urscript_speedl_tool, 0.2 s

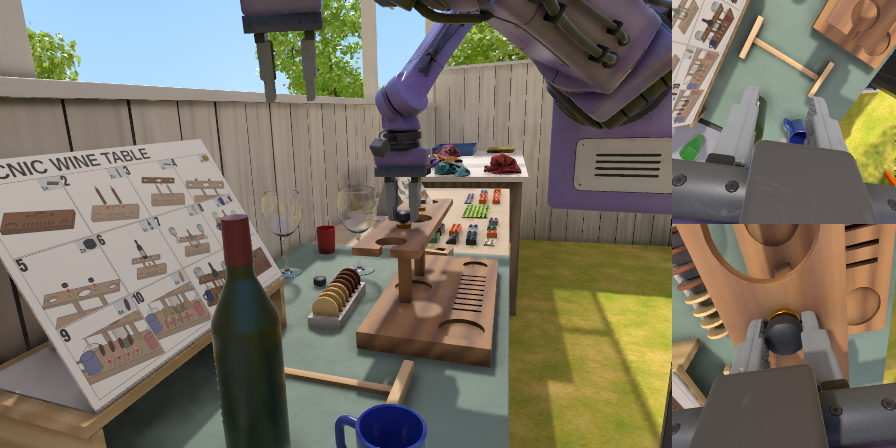R 119 185 816, 0 100 -1, 92 0 -39, 31. L -58 -36 609, 0 98 21, 100 0 -2, 42. Base. Camera 1153, -1 24 97, 100 5 0

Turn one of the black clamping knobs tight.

speedl(in_tool([0.000, 0.000, 0.000, 0.01, 0.00, 0.00]), a=5) # right
rq_move(255) # right
speedl(in_tool([0.000, 0.000, 0.000, 0.00, 0.00, 0.00]), a=5) # left
rq_move(141) # left
set_base([0.000, 0.000, 0.00])
